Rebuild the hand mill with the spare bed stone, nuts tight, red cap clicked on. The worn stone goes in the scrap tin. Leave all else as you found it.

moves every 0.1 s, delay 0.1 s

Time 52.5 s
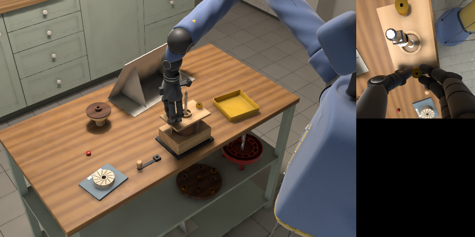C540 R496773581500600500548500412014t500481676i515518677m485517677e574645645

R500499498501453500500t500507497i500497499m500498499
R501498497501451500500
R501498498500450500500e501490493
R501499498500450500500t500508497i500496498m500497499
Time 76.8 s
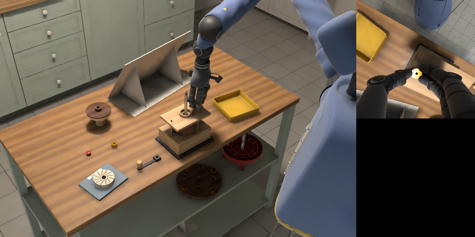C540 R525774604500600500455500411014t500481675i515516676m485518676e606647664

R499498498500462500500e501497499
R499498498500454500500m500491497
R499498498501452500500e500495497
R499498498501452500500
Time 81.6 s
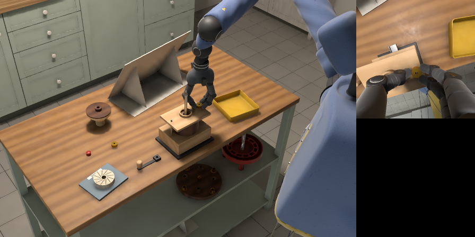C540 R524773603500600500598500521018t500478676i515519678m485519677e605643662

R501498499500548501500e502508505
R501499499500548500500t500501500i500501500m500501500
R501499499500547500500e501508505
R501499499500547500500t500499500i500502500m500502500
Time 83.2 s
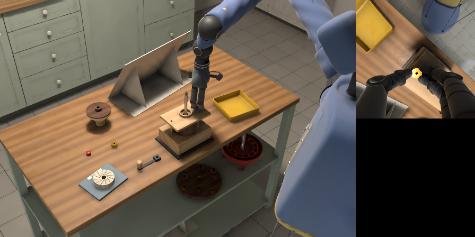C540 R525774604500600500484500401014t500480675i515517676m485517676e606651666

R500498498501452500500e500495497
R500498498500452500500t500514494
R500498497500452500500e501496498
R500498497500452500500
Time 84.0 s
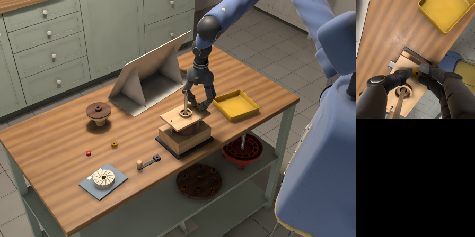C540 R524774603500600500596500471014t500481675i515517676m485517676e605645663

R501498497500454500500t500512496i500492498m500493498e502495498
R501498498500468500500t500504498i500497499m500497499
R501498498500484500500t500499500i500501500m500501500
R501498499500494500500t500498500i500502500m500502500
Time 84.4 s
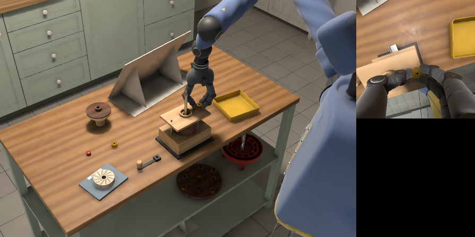C540 R524774603500600500596500529014t500481675i515517677m485517677e605642661

hold
hold
hold
R500499499500520500500
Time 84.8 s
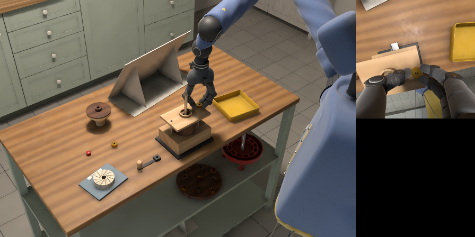C540 R524773603500600500593500537019t500478676i515519677m485519677e605642661

R500499499500540500500e501508505
R500499499500547500500
R501499499500547501500e502508506
R501499499500548501500
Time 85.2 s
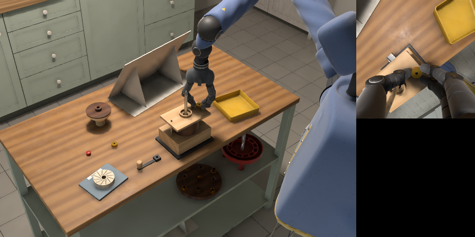C540 R524773603500600500598500482019t500478675i515520677m485520677e605645662

R501499499500548500500t500501499e501508505
R501499499500547500500
R501498499500547500500e501507504
R501498499500547500500
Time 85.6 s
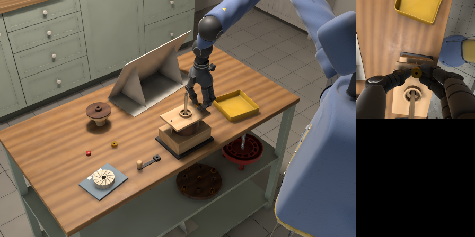C540 R524773603500600500563500422019t500478675i515520677m485520677e606647664

R501499499500548500500e501508505
R501499499500548500500t500496501i500499501m500499501
R501499498500547500500t500502500i500498500m500498500e502507505
R501499498500546500500t500509497i500493498m500494498
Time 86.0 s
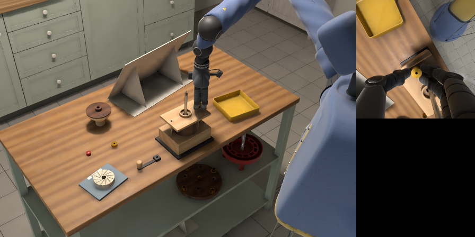C540 R525773604500600500496500400020t500477675i515520677m485519677e606650666

R501499499500534500500t500515495i500489496m500490496
R501499499500516500500
R500498498500490500500m500491497e501499500
R500498498500467500500t500507498i500493498m500494499
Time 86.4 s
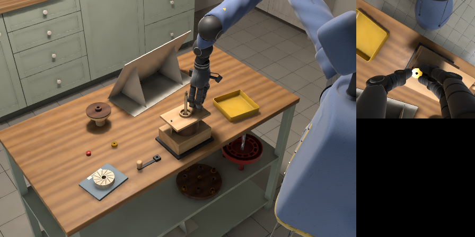C540 R525774604500600500459500409014t500481675i515517677m485517676e606652667

R500498498500455500500t500508498e502495498
R500498498500452500500t500511496i500492497m500493498
R500499498500452500500t500514495i500490497m500491497e500496498
R500499498500453500500t500513495
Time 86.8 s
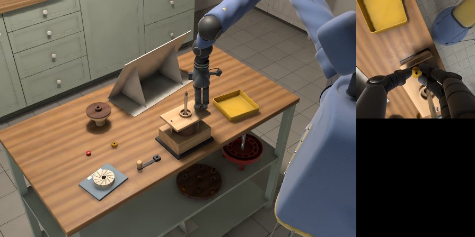C540 R525773604500600500523500403014t500480675i515517677m485516677e606649665

R500498498501453500500e499496497
R500499498501452500500t500512496
R500499497500452500500t500511496i500491497m500493498e501495497
R500499498500453500500t500510496i500492497
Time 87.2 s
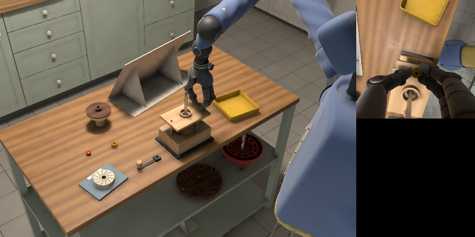C540 R524773603500600500582500442014t500480675i515517677m485516677e605647664

R500498498500453500500t500509497i500493498m500494499
R501499498500452500500t500508497m500494498e500495497
R501499498501452500500t500507498i500494498m500495498
R501499498501463500500t500504499i500497499m500498499
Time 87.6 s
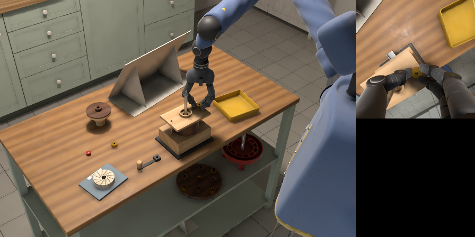C540 R524773603500600500599500510014t500480675i515517677m485516677e605644662

R500499498500480500500t500500499i500500499m500501500
R500499499500505501500t500499500i500502500m500502500
R500499499500529501500t500497500i500503500m500503500e502505504
R501499499500543500500i500502500
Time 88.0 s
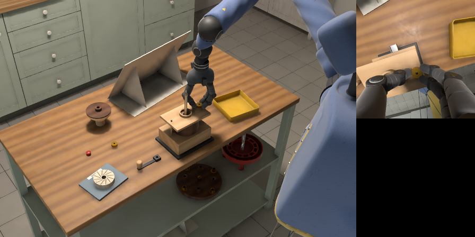C540 R524773603500600500597500524017t500479675i515519677m485518677e605643662

R501499499500548500500e501508505
R500499499500548500500t500501500
R501499499500547500500e502508505
R501499499500547500500t500501500i500502500m500502500
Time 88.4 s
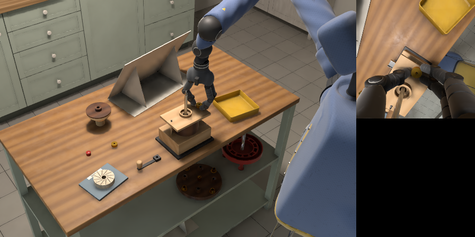C540 R524773603500600500589500455021t500477676i515521677m485520677e605646663

R501498499500548500500t500499500e502507505
R501498499500548500500
R501499499500547500500e502508506
R501499499500547500500t500499501i500501501m500501501
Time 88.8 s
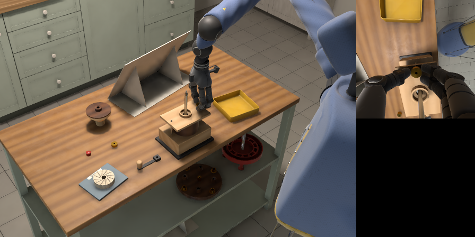C540 R525773603500600500538500407023t500477676i515522677m485522677e606648665

R501499499500547500500e502507505
R501499498500548500500t500504499i500497499m500497499
R501499498500540500500t500501500i500499500m500499500e502506504
R501499499500524500500t500506498i500495498m500495498
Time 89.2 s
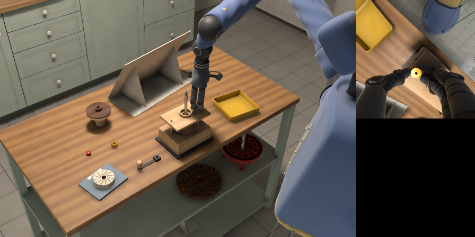C540 R525773603500600500469500405022t500477676i515522678m485521678e606651666

R501498498500501500500t500512496i500491497m500491497
R500498498500475500500t500516494i500487496m500488496
R499498498500458500500i500491497e501496499
R499498498501452500500t500515494i500491497m500490497
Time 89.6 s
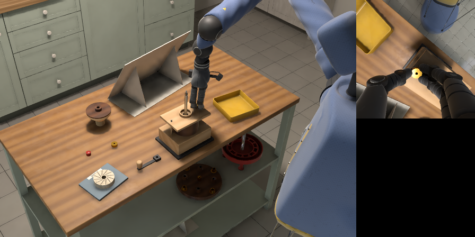C540 R525774604500600500480500402014t500481675i515517676m485517676e606651666

R499498498501452500500e500495498
R499498498500452500500
R500498498500452500500e502496498
R500498497500453500500
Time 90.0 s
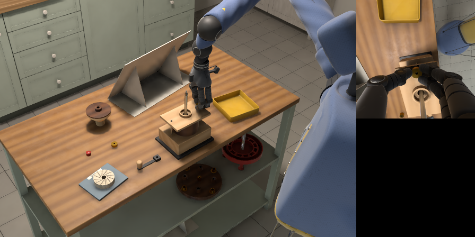C540 R524774604500600500550500413014t500481675i515517676m485517676e605649665

R500498497500453500500e501495498
R500498497500452500500t500513495i500492498m500492498
R500498497501452501500e501494497
R501498497500453500500i500492498
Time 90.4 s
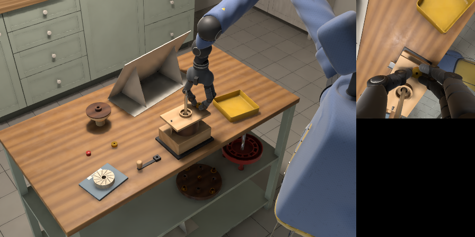C540 R524773603500600500595500468014t500481675i515517677m485517677e605646663

R501498497500453500500t500511496i500493498m500493498e501496498
R501499498500457500500t500507497i500496498m500496498
R501499498500473500500t500502500i500499500m500499500
R501499498500494500500t500499500i500501500m500501500
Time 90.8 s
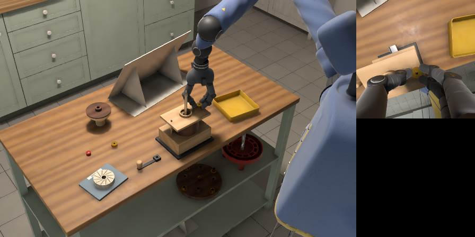C540 R524773603500600500595500531014t500480676i515517677m485517677e605643662

R501499499500520501500t500498500i500502500m500503500e502503502
R500499499500539501500t500498499i500503500
R500499499500547500500i500502500
R501499500500548500500e501509505
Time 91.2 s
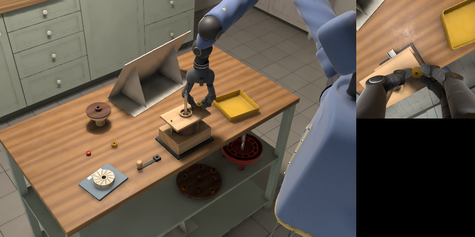C540 R524773603500600500600500496020t500478676i515520677m485520677e605644662

R501499499500547500500
R501498499500547500500e502507505
R501499499500547500500m500501500
R501499499500548500500e501508505
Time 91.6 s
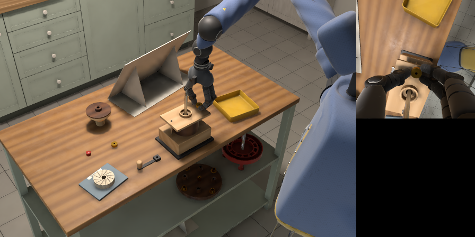C540 R524773603500600500573500432021t500477675i515521677m485520677e606647664

R501499499500548500500
R501499499500547500500e502508505
R501499499500547500500t500502501i500498501m500498501
R501498498500547500500e502507505
